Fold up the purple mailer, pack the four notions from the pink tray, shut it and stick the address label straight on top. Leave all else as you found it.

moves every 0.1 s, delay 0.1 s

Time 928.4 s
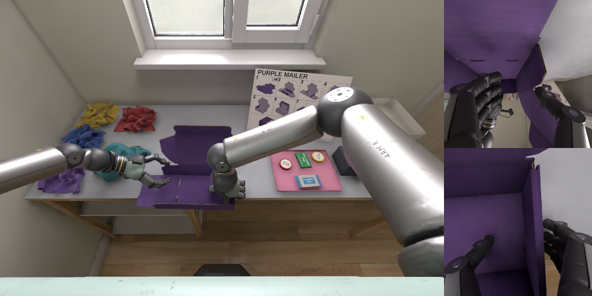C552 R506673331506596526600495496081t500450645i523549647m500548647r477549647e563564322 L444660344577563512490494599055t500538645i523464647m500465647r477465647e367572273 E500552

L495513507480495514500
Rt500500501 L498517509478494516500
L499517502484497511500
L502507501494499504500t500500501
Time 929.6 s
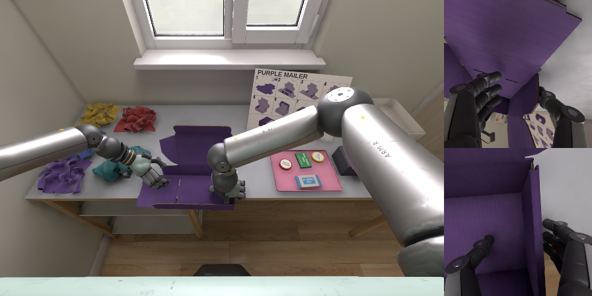C552 R506673330506596526600495496082t500449645i523549647m500548647r477549647e563564321 L445671345564577499483516597055t500538645i523464647m500464647r477464647e375573285 E500552

L511502473500496500500
L515499473500494500500
L521500478500492500500
L526500483500491500500
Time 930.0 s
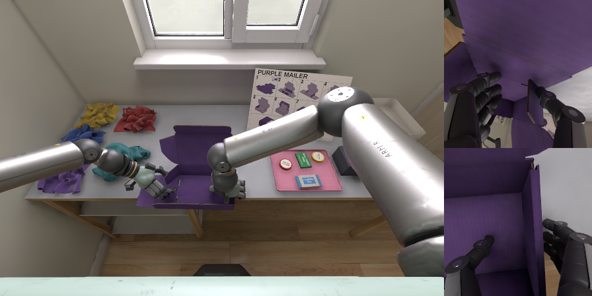C552 R506673331506596526600495496082t500449645i523549647m500548647r477549647e563564321 L453671334564577506472515595056t500539645i523464647m500464647r477464647e370574277 E500552

L529499490500491500500
L530499497500491500500t500498499
L529500504500492499500
L527500509500493499500
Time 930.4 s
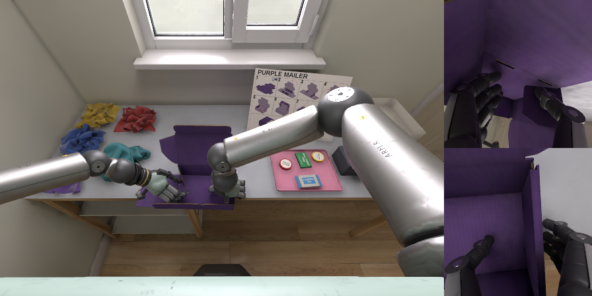C552 R506673331506596526600495496082t500449645i523549647m500548647r477549647e563564321 L465671333563577514460516590055t500537645i523464647m500464647r477464647e371578277 E500552

L522500513500494500500t500499500
L517499515500495500500
Rt500499500 L501499511500499500500
L478497502501504501500e493489496
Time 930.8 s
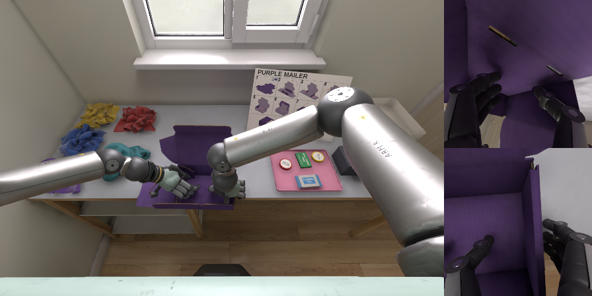C552 R506673331506596526600495496082t500449645i523549647m500548647r477549647e562564321 L468671338562577517456516589054t500536645i523464647m500464647r477464647e374581281 E500552

L462495495501506500500t500501500e485482487
Rt500501500 L457492491500506500500
L458488487500505500500t500502500
L461481483500504500500
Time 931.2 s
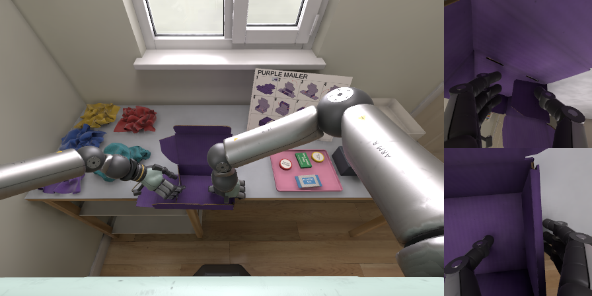C552 R506673331506596526600495496081t500450644i523549647m500548647r477549647e563564321 L452668335563577513463515592054t500537645i523464647m500464647r477464647e367573273 E500552

Rt500500501 L464478478500503500500
L469480472
L477486465
L485494458499499500500
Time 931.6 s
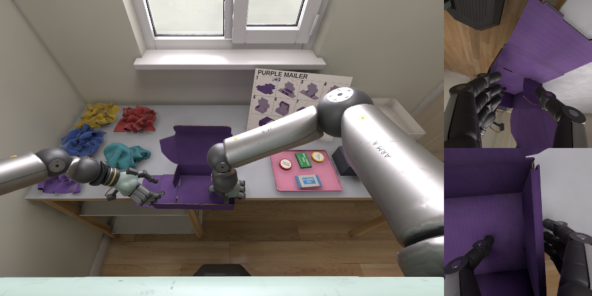C552 R506673331506596526600495496082t500449644i523549647m500548647r477549647e563564321 L437659320563577512465515592055t500538645i523464647m500464647r477464647e360564258 E500552

L494502455499498500500
L500506454500497500500
Rt500500502 L507511461500496500500
L513517472500496500500
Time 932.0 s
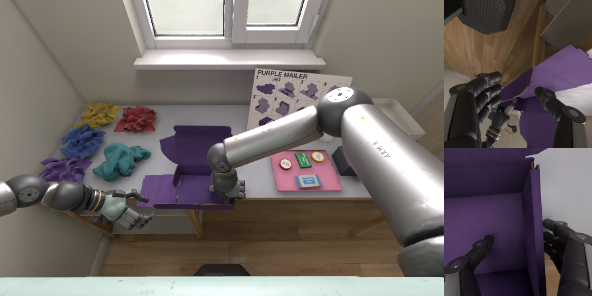C552 R506673331506596526600495496082t500449645i523549647m500548647r477549647e563564322 L438663303562577514460515590055t500538645i523464647m500464647r477464647e357559246 E500552

L519520485
L522521497500499500500
L518516509500500500500
L512508519500502500500
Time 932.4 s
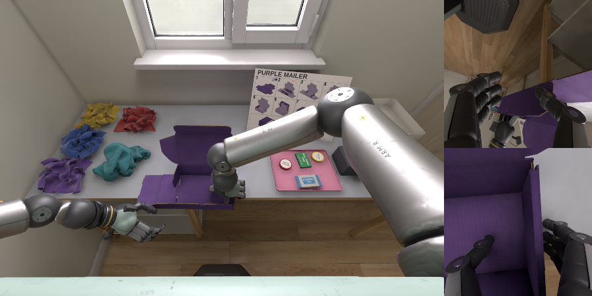C552 R506673331506596526600495496081t500450645i523549647m500548647r477549647e563564322 L445671302562577515459515590055t500538645i523464647m500464647r477464647e358566251 E500552

L510502526500505500500
L511499527500508500500e509509528
Rt500499500 L514499524500511500500e511508531
L518499520500513500500
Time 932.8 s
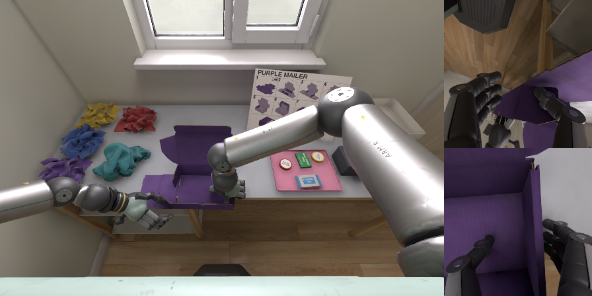C552 R506673331506596526600495496081t500450646i523549647m500548647r477549647e563564322 L449671313564577508470515594055t500537644i523464647m500464647r477464647e362570262 E500552

L523499513500513500500t500501501
L526499506500511501500
L527499499500508501500
L526500493500504500500
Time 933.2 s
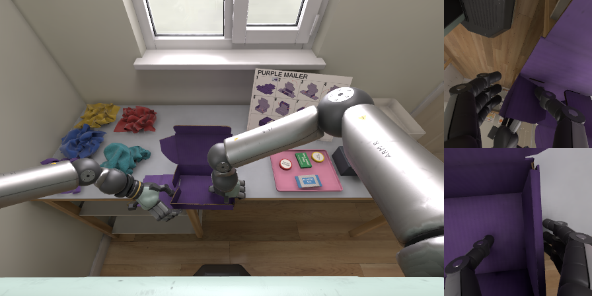C552 R506673331506596526600495496082t500449645i523549647m500548647r477549647e563564321 L461671315564577497486515598056t500538645i523464647m500464647r477464647e368574273 E500552

L522500488500502500500
L518500483
L512500486
L506500493t500499500
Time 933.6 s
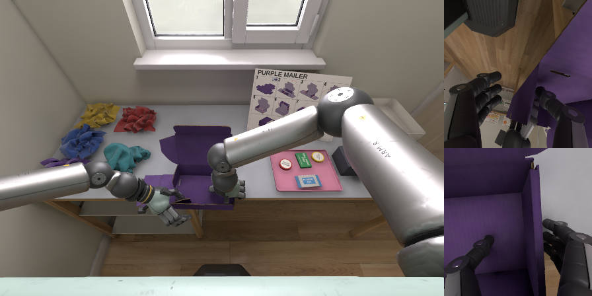C552 R506673331506596526600495496082t500449645i523549647m500548647r477549647e563564321 L467671310564577496487515598056t500539645i523464647m500464647r477464647e369576274 E500552

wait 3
Lt500498500
L501500500
Lt500498499
hold
hold
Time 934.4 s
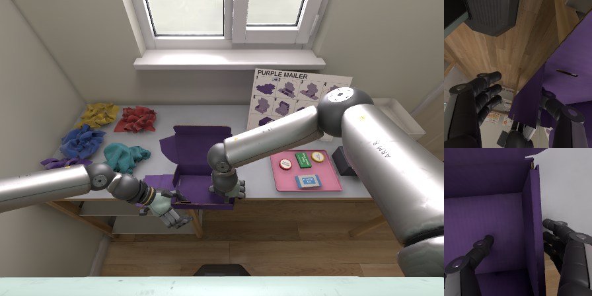C552 R506673331506596526600495496082t500449645i523549647m500548647r477549647e563564321 L468671310564577496487515598055t500538645i523464647m500464647r477464647e369577275 E500552

L482498503500499500500i500501500m500502500r500502500
L463496505500498500500t500498500m500501500r500501500
L457496504501496499500t500491499i500505499m500505499r500505499
L457496501501494497500t500484497i500509499m500508499r500508499
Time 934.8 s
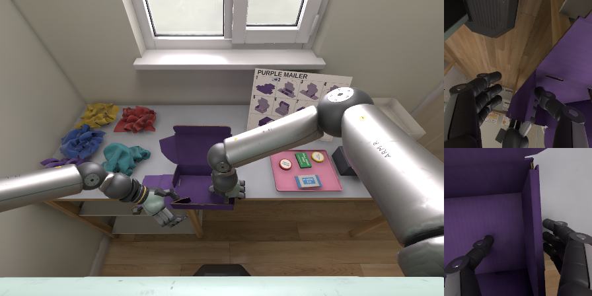C552 R506673331506596526600495496082t500449645i523549647m500548647r477549647e563564321 L455670312564577499484515598052t500536645i523465646m500466647r477466647e364572267 E500552

L459495493502489495500t500481495i500510498m500510498r500510498
L461494486504485492500t500504501i500499501m500499501r500499501
L465497482509486492500
L471501483513489495500t500512503m500494501r500494501
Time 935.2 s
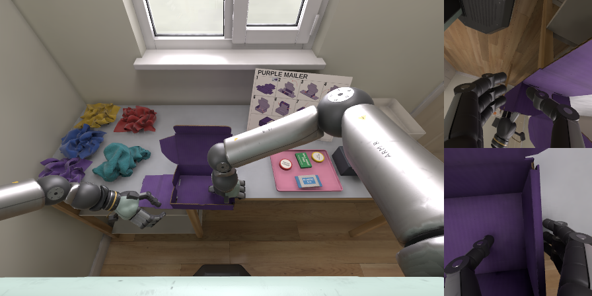C552 R506673331506596526600495496082t500449645i523549647m500548647r477549647e563564321 L440668308570570514469512594036t500525643i523471646m500471646r477471646e358564249 E500552

L479507487519495500500
L485513492525502505500i500499500
L488517495529506509500
L490518497530508511500
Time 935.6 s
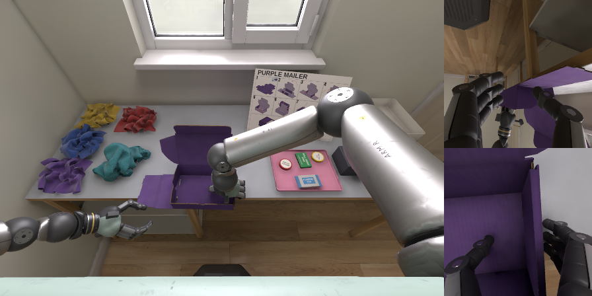C552 R506673331506596526600495496082t500449645i523549647m500548647r477549647e563564322 L430673304567562540468476592049t500534645i523467647m500467647r477467647e357563243 E500552

L491519498531508512500
L491519500531509512500e506525511
L490519501531509512500
L489517504531508512500
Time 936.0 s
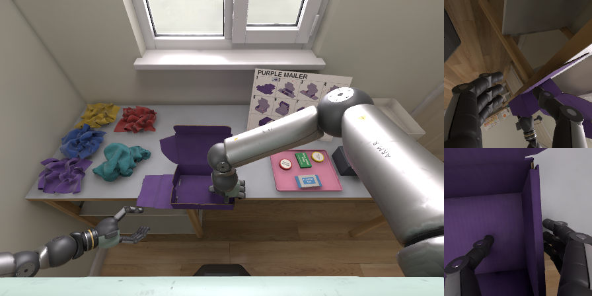C552 R506673331506596526600495496082t500449645i523549647m500548647r477549647e563564322 L426681304564553556486437576050t500534645i523467647m500467647r477467647e359573246 E500552

L490517503531508512500
L490516504531509511500
L490514506531508511500
L491512506529507511500
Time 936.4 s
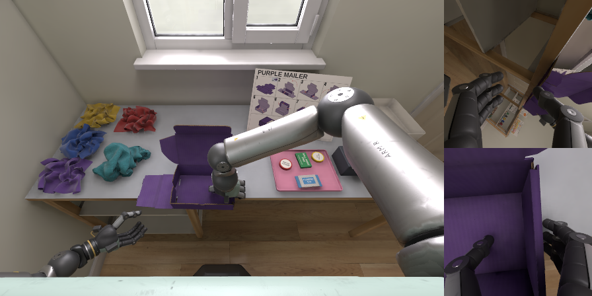C552 R506673331506596526600495496082t500449645i523549647m500548647r477549647e563564322 L420689307565531569510406533050t500534645i523467647m500467647r477467647e367591249 E500552

L496507503518504507500
hold
L500499501501500500500
L500499500
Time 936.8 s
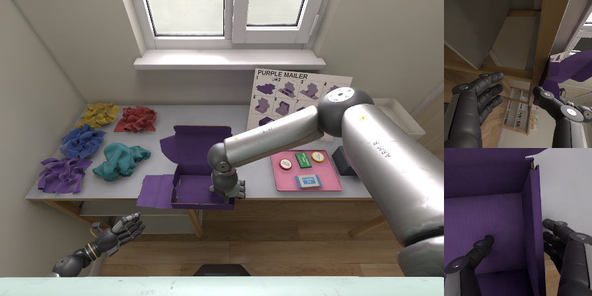C552 R506673331506596526600495496082t500449645i523549647m500548647r477549647e563564322 L418690308566524571517403517050t500534645i523467647m500467647r477467647e371598248 E500552

hold
L501500501
L504501508
L507502516
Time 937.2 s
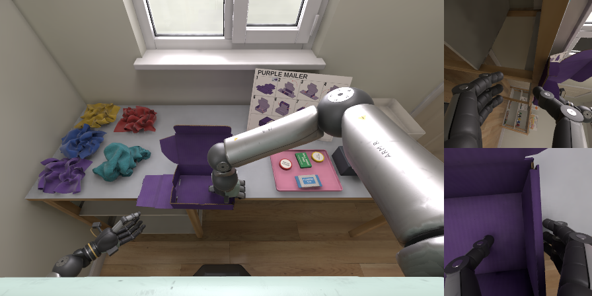C552 R506673331506596526600495496082t500449645i523549647m500548647r477549647e563564322 L419691310566524571517403517050t500534645i523467647m500467647r477467647e371599249 E500552

L507502520
L507499518
L506491513
L505483508
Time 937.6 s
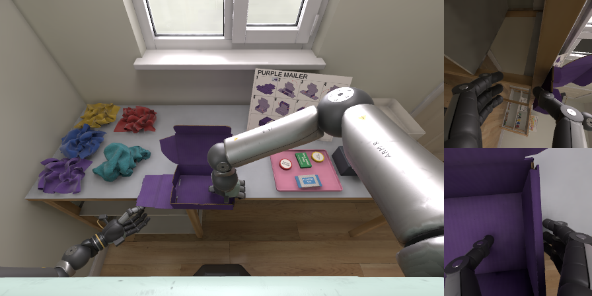C552 R506673331506596526600495496082t500449645i523549647m500548647r477549647e563564322 L422690316566524571517403517050t500534645i523467647m500467647r477467647e371598252 E500552

L505477503
L506472501499502501500
L507471500498504501500e484468503
L509470501498505501500
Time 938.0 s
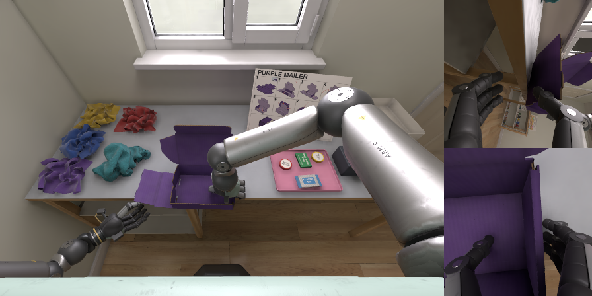C552 R506673331506596526600495496082t500449645i523549647m500548647r477549647e563564322 L424679317568526569518403518049t500534645i523467647m500467647r477467647e365586252 E500552

L511472504498508502500
L513474507499512502500
L516477511499516502500t500501500
L517480514499519503500
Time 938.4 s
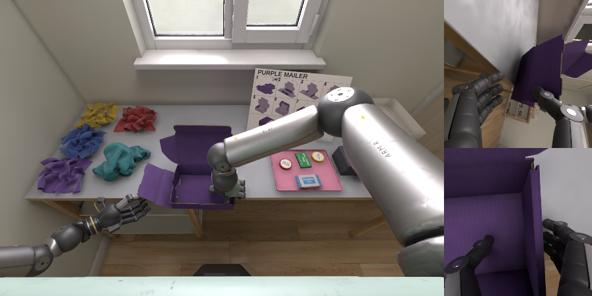C552 R506673331506596526600495496082t500449645i523549647m500548647r477549647e563564322 L430668320578529556524404516049t500534645i523467647m500467647r477467647e361574253 E500552

L517482515501521504500
L517484515504522504500
L517487515506523505500t500502501
L517490514508523506500
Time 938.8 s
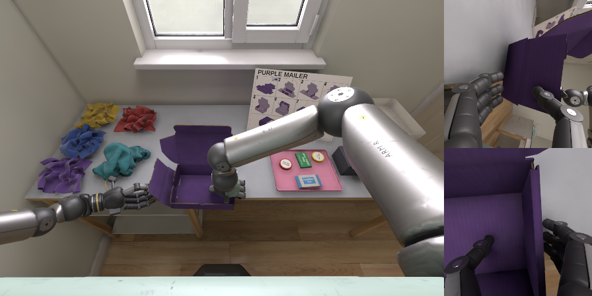C552 R506673331506596526600495496082t500449645i523549647m500548647r477549647e563564322 L437661326590532531533406502049t500534645i523467647m500467647r477467647e361570259 E500552

L518491513508520507500
L519492511507517508500t500502500e509490529
L521493509506512509500
L522495507504507509500
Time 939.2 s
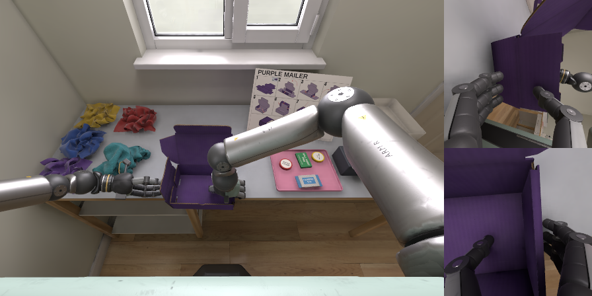C552 R506673331506596526600495496082t500449645i523549647m500548647r477549647e563564321 L445658330591540511541411482050t500535645i523467647m500467647r477467647e365566270 E500552

L523496503503503510500
L523497502503499512500
L521498501502497513500
L518499500502496515500
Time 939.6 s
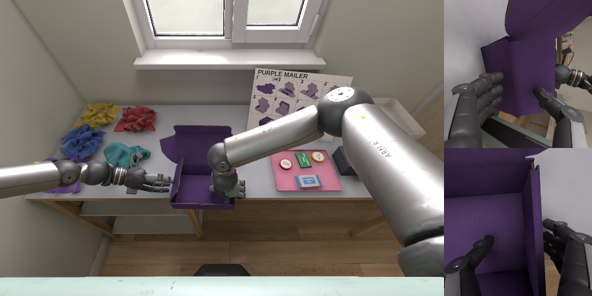C552 R506673331506596526600495496082t500449645i523549647m500548647r477549647e563564321 L454657331583554512555420478050t500535645i523467647m500467647r477467647e365562273 E500552

L514501499501495518500
L510503499500495520500
L508504499500494521500
L507505498500494521500e511490521
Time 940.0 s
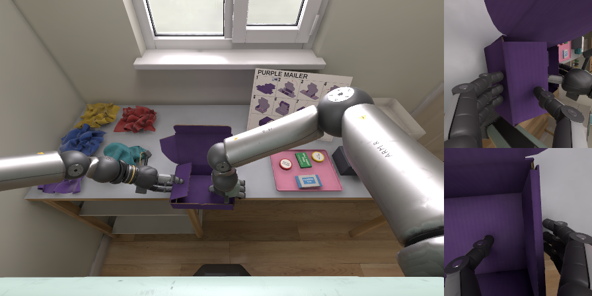C552 R506673331506596526600495496082t500449645i523549647m500548647r477549647e563564321 L458659331561577519580442483051t500536645i523467647m500467647r477467647e366559277 E500552

L506508498500494521500t500499500
L506512498501495520500
L505516499501495517500
Rt500500501 L503518499500496513500
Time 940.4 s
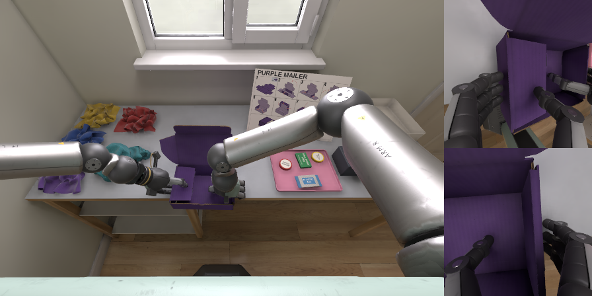C552 R506674331506596526600495496082t500449645i523549647m500548647r477549647e562564321 L459664330537590524593465488050t500535645i523467647m500467647r477467647e373557288 E500552

L502513499500498507500
L501506499500499503500t500499501
hold
L501501500
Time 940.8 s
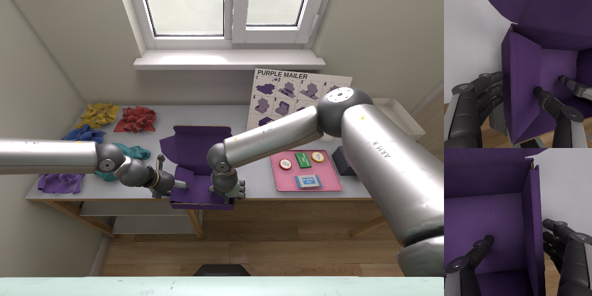C552 R506674331506596526600495496082t500449645i523549647m500548647r477549647e562564321 L459667330533591524594469489050t500535645i523467647m500467647r477467647e376558291 E500552

hold
Lt500499500
L500502499500498503500i500504500m500503500r500503500
L499504499500497508500i500505500m500505500r500505500
L499505499499497512500i500505500
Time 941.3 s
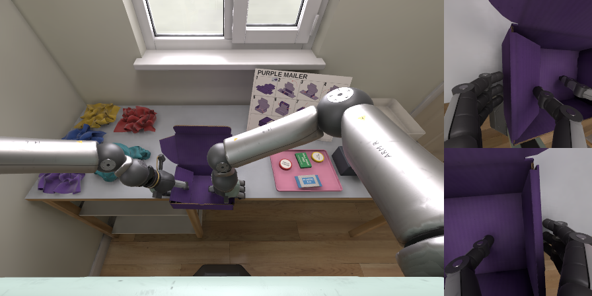C552 R506674331506596526600495496082t500449645i523549647m500548647r477549647e562564321 L459667330529592525596472490049t500535645i523468647m500468647r477468647e379558294 E500552

L499505499499496513500i500506500m500505500r500505500
L498505499500496513500i500506500m500505500r500505500
L497506499500496513500i500506500m500505500r500505500e531497526
L497506499500496513500i500506500m500505500r500505500
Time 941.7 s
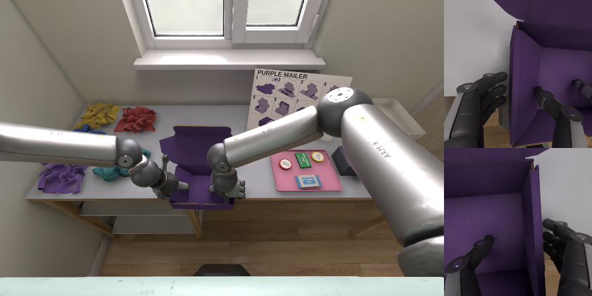C552 R506673331506596526600495496082t500449645i523549647m500548647r477549647e562564321 L457669330511596526599490494043t500535645i523475647m500474647r477474647e389556304 E500552

L498505499500496514500i500506500m500505500r500505500
L498505500500496513500i500506500m500505500r500505500
L498505500500496511500i500506500m500505500r500505500
L498504499500497509500i500506500m500505500r500505500
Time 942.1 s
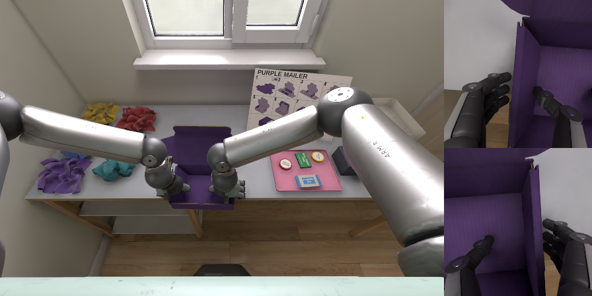C552 R506673331506596526600495496082t500449645i523549647m500548647r477549647e562564321 L456670330492596526600509500037t500535645i523482647m500479647r477479647e403556313 E500552

L499502499500498506500i500506500m500505500r500505500
L499502499500499504500i500506500m500505500r500505500
Li500506500m500505500r500505500
Li500506500m500505500r500505500
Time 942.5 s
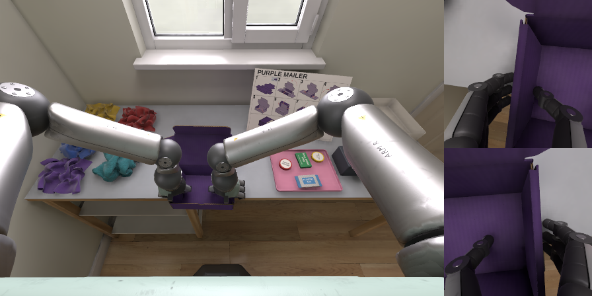C552 R506673331506596526600495496082t500449645i523549647m500548647r477549647e562564321 L455671330483595526599517502031t500535645i523489647m500486647r477486647e409557315 E500552

Li500506500m500505500r500505500
Li500505500m500505500r500505500
Li500501499m500505500r500505500
Lm500505500r500505500
